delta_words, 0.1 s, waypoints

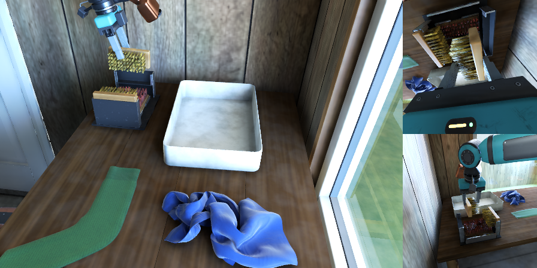R -233 386 958, 27 96 -2, 9 -1 100, 57. Base. Camera 587, 2 59 81, 100 -3 0

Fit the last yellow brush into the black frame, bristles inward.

R left 1 down 5 away 38 cw 2 close 10 B500501500
